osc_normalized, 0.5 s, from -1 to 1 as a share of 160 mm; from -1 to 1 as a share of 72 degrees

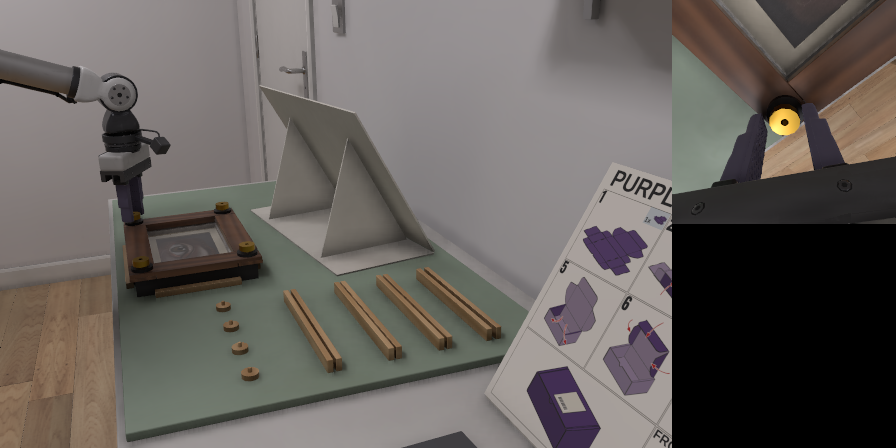R 573 319 75, 0 0 -100, -76 -65 -1, 33. Base. Camera 97 -893 456, 59 74 -32, 77 -63 -4

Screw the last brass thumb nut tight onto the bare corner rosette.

[-0.002, 0.001, -0.002, -0.001, 0.002, -0.315, 0.68, 0.000, 0.000, 0.000]
